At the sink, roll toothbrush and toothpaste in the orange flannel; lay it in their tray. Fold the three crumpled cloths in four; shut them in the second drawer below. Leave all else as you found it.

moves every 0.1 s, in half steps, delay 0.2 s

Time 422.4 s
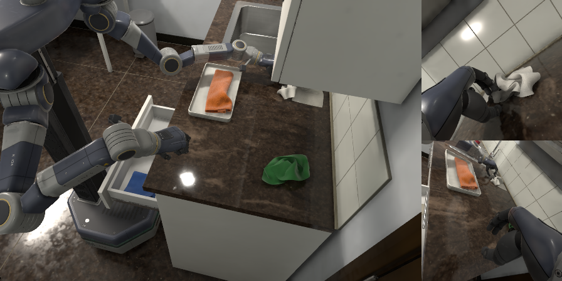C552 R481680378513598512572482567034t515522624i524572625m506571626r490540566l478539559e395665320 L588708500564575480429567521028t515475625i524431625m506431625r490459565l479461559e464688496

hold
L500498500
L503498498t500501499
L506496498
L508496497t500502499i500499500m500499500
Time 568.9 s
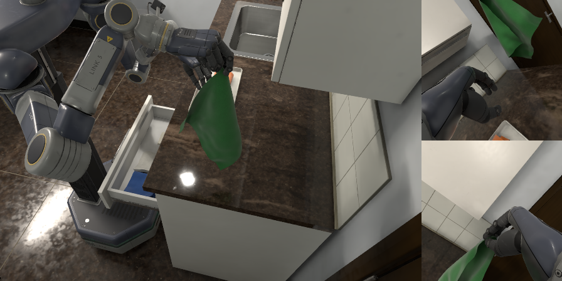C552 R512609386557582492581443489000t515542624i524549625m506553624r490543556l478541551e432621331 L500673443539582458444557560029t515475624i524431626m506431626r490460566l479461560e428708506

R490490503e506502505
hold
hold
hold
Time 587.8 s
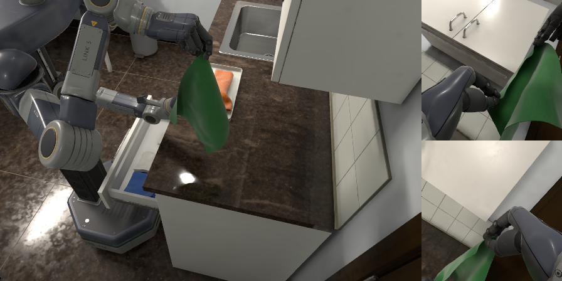C552 R500607397556583497582444489000t515542624i524549625m506553624r490543556l478541551e437620336 L502660408563479425450563441000t516459626i524450625m508448626r490457556l478458551e383686441

R473510528504498505500e505494506 L482494556504514509500
R479510521504498505500 L485496547504514509500
R481508515504498502500 L489496538506512508500
R486508508504498502500 L493500530510512507500
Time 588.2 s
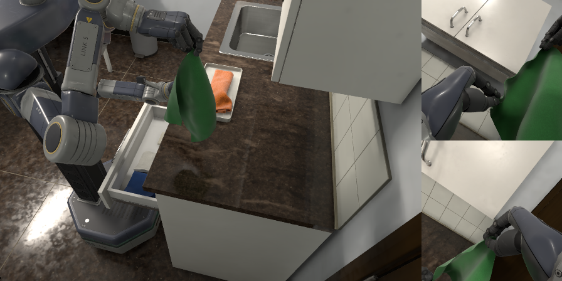C552 R495609403554584500583446488000t515542624i524549625m506553624r490543556l478541551e439619338 L498659419556485418441562448000t516459626i525450625m508448626r490457556l478458551e381699460

R488508501504498502500 L494496525512510506500
R492506499504500502500 L496490521514508502500
R492506496504500502500 L496490518516506501500e532514559
R492506496505498504500 L497488515519506498500e523506533
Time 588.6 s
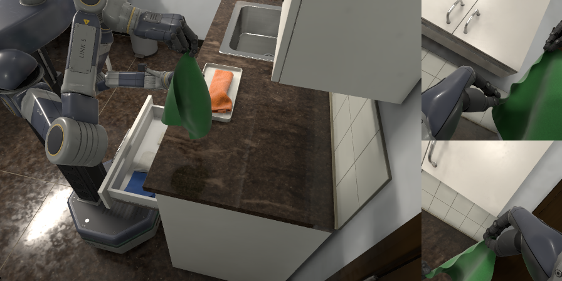C552 R492611405553585504584448488000t515542624i524549625m506553624r490543556l478541551e439620338 L496659426548495413433563460000t516459626i525450625m508448626r490457556l478458551e386708481

R491508494 L497490515523506497500e519504515
R491508492504500502500 L495492514526506498500e519506505
R490508490505500504500 L497496515529504498500
R490508490505498504500 L498494514529504498500
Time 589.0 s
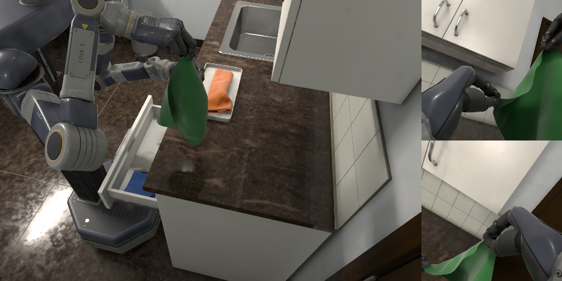C552 R490613403551586507586450487000t515542624i524549625m506553624r490543556l478541551e439622336 L496657429544509411433569473000t516459626i525450625m508448626r490457556l478458551e392710490

R492508489505498504500 L497494512529506498500
R492508489505500504500 L496492508529506498500
R492510489505500504500 L495492506527504499500
R492512489505498504500 L495492504524502502500
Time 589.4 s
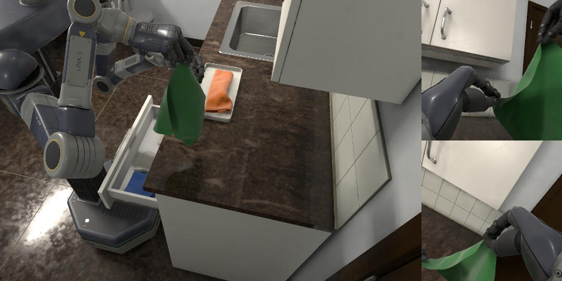C552 R489615401549587511587453485000t515542624i524549625m506553624r490543556l478541551e437626334 L495656432541528413433574492000t516458626i525451625m508448626r490457556l478458551e398711491

R489512486505498504500 L494490502522502503500
R489514483505500504500 L493488498524504505500
R490516480504500505500 L494488495524504505500m497511494
R490516477504498505500 L494488495522502506500
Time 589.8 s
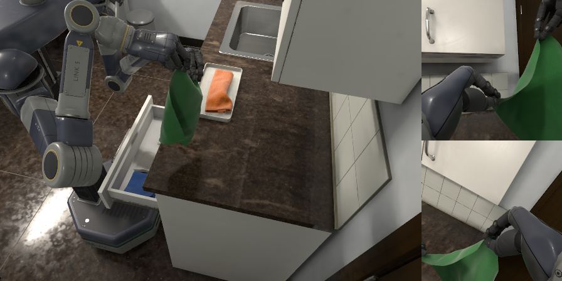C552 R487618398546587515588456484000t515542624i524549625m506553624r490543556l478541551e435631332 L495655433539544419432573507000t515458626i525451625m508448626r490457556l478458551e409712494

R489516476504498505500e478528481 L494486495522502506500
R489518473505500504500e473528481 L492486493522502506500
R488520471506500505500 L491486492522502506500
R487520470505498506500 L493486490520502507500
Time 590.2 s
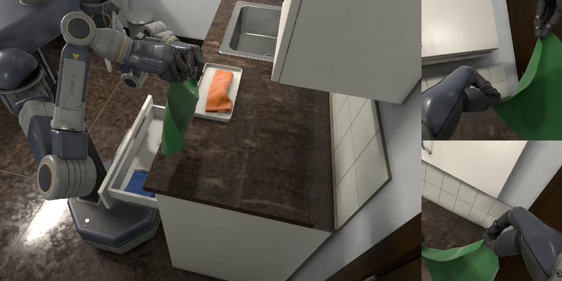C552 R485622393543588518590460483000t515542624i524549625m506553624r490543556l478541551e431637328 L494653432535559428429568521000t515458626i524451625m506449626r490457556l478458551e425710499

R489520469504498505500 L494484489519502508500
R489520469505500504500 L494486489516500511500
R489520469505500504500 L494488489514498512500
R487522467504498505500 L492486486513498513500
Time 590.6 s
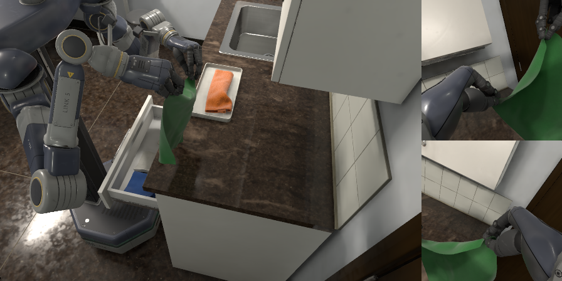C552 R483627386540589522591464482000t515542624i524549625m506553624r490543556l478541551e425645325 L492651430530571437426559531000t515458626i524451625m506449626r490457556l478458551e444702501

R488524464504498505500 L491486482511496514500
R487526460505500504500 L492488476509492516500
R486528455506500505500 L490486470509490516500
R485530454506500505500 L488486464509486516500
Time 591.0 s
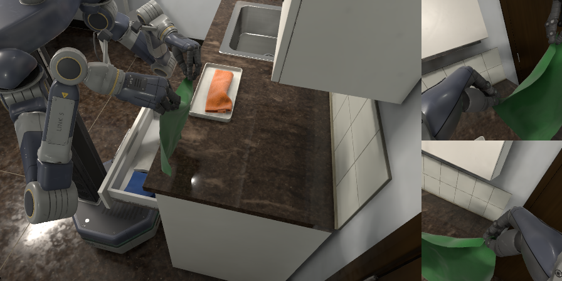C552 R481632379537589525593467482000t515542624i524549625m506553624r490543556l478541551e418654323 L491649427525579444420549534000t515458625i524451625m506449626r490457556l478458551e459692498

R485530451506500505500e453546501 L487486460508484517500e548442448
R486530453505500504500e456542501 L488488461507486515500e537446449
R486526458505500504500 L489488466505486514500
R489522466 L490490470504488512500
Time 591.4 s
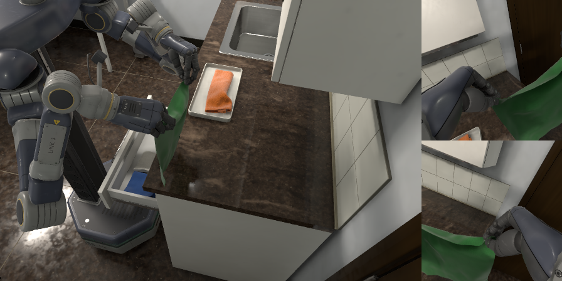C552 R478638368534589530594471480000t515542624i524549625m506553624r490543556l478541551e409665323 L489646419520585451411537528000t515458625i524451625m506449626r490457556l478458551e470680488

R491516474502500503500 L492492476504490509500
R493510485 L495494486502494506500
R496504495 L498496497500496503500
hold
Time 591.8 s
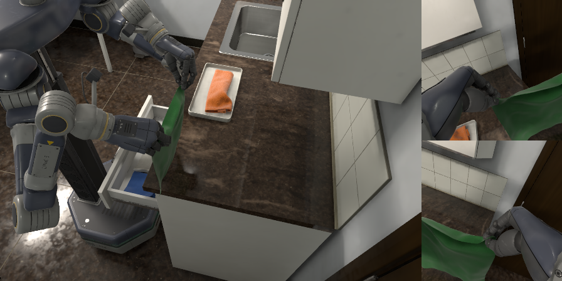C552 R476644359531589533594474480000t515542624i524549625m506553624r490543556l478541551e402672324 L487644411516589457406527520000t515458625i524451625m506449626r490457556l478458551e474671477

L498500504
L497500502
hold
hold
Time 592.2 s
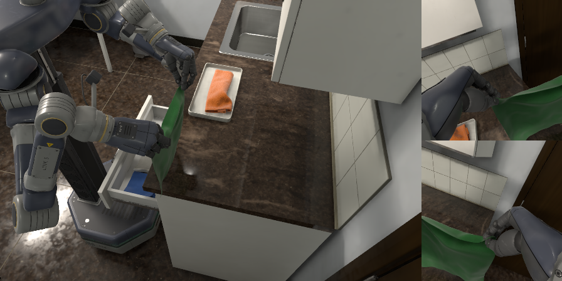C552 R476645359531589533594474480000t515542624i524549625m506553624r490543556l478541551e401673324 L487644411516589457405526519000t515458625i524451625m506449626r490457556l478458551e475670476

R500498503
hold
hold
hold
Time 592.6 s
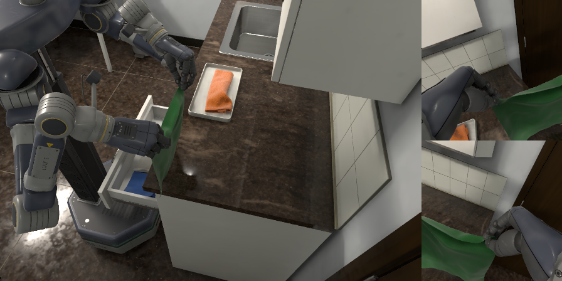C552 R476644359531589533594474480000t515542624i524549625m506553624r490543556l478541551e401673324 L487644411516589457405526519000t515458625i524451625m506449626r490457556l478458551e475670476

hold
hold
hold
hold
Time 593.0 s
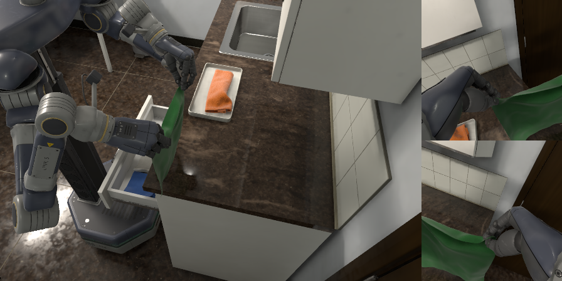C552 R476644359531589533594474480000t515542624i524549625m506553624r490543556l478541551e401673324 L487644411516589457405526519000t515458625i524451625m506449626r490457556l478458551e475670476

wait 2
R498500504 L498500504
R499504508 L499502508
R501508512 L501504514
R502512516 L503506518
R503516518 L506508521
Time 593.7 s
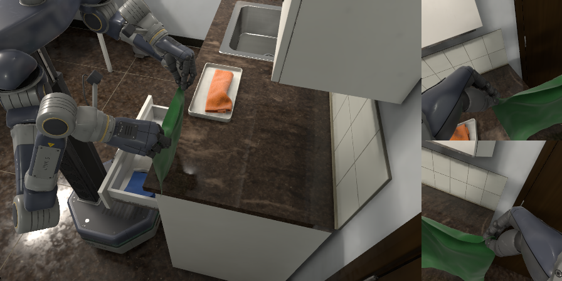C552 R476645360531589533594474480000t515542624i524549625m506553624r490543556l478541551e401673325 L487645412516589457405526519000t515458625i524451625m506449626r490457556l478458551e474671476

R503518518 L504512522
R503520518 L505514519
R505522514 L505514516
R506522508 L507516512
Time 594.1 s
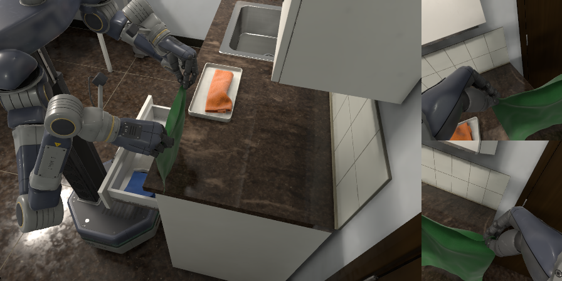C552 R477649363531589533595474480000t515542624i524549625m506553624r490543556l478541551e402676327 L488647416516589457405526519000t515458625i524451625m506449626r490457556l478458551e474674480

R508522504 L510518507
R513522500 L514518502
R520522497500500497500 L522522499
R526522495 L530524497500500497500
